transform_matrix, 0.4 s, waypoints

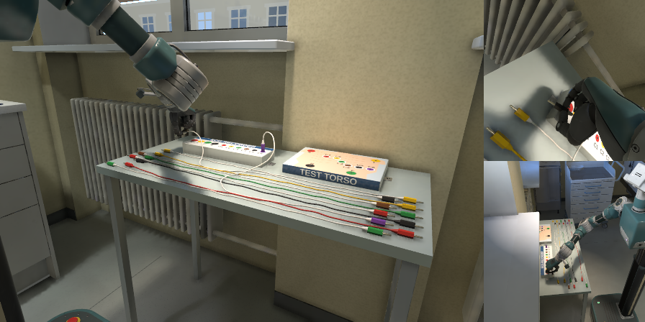R 559 -51 63, 0 -15 -99, 99 16 -3, 1, tips 18 35 106, 18 58 107, 7 46 62, -10 43 55, -22 42 50. Base. Camera -287 -780 338, 82 47 -32, 49 -87 1
matrix: -0.167 0.986 -0.005 0.559 0.975 0.165 -0.146 -0.051 -0.143 -0.029 -0.989 0.063; gripper: 0.001; thumb: 0.018 0.035 0.106; index: 0.018 0.058 0.107; middle: 0.007 0.046 0.062; ring: -0.010 0.043 0.055; little: -0.022 0.042 0.050
base: 0.000 0.000 0.000

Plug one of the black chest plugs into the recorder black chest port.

matrix: -0.024 0.998 0.056 0.604 0.790 0.053 -0.611 -0.174 -0.613 0.029 -0.789 0.094; gripper: 0.000; thumb: 0.020 0.051 0.096; index: 0.022 0.042 0.097; middle: 0.007 0.045 0.063; ring: -0.010 0.042 0.056; little: -0.021 0.041 0.051
